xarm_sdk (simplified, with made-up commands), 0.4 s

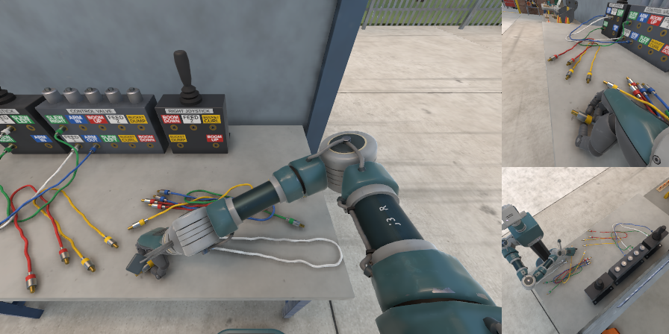R 279 248 -3, -38 28 -88, 62 79 -2, 10, tips 18 29 107, 18 65 108, 6 43 74, -10 40 66, -21 39 60. Base. Head 0 47. Camera 133 -1 522, 68 0 -73, 0 -100 0
arm.set_servo_cartesian([278.7, 248.0, -3.2, -178.7, -28.1, 141.2])
arm.set_gripper_position(90)
arm.move_thumb(17.5, 29.0, 106.7)
arm.move_index(17.5, 65.0, 107.5)
arm.move_middle(6.4, 43.3, 73.6)
arm.move_ring(-9.8, 40.2, 66.2)
arm.move_little(-21.4, 39.3, 59.8)
base.move(0.0, 0.0, 0.0)
head.move(0.0, 47.0)

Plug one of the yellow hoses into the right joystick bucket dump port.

arm.set_servo_cartesian([278.6, 249.2, -2.4, -178.4, -28.1, 141.1])
arm.set_gripper_position(19)
arm.move_thumb(17.5, 32.9, 106.6)
arm.move_index(18.6, 58.5, 108.0)
arm.move_middle(6.3, 43.4, 74.2)
arm.move_ring(-9.9, 40.9, 65.9)
arm.move_little(-21.2, 39.3, 59.9)
base.move(0.0, -0.1, 0.0)
